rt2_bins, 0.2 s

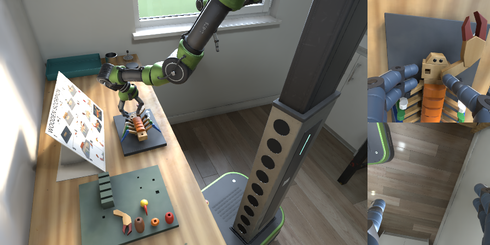R 645 -267 208, 0 0 -100, 100 0 0, 126, tips 0 -75 146, 12 74 147, -12 74 147. L 489 383 87, -1 -3 -100, -30 -95 3, 35, tips 0 29 145, 12 -24 147, -12 -24 147. Base. Camera -385 797 851, 57 -49 -66, -63 -78 3

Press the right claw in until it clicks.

0 129 129 127 128 128 128 0 128 128 128 128 128 128 128 128 128 124 136 143 132 123 116 195 128 127 128 128 128 128 128 128 128 128 128 128
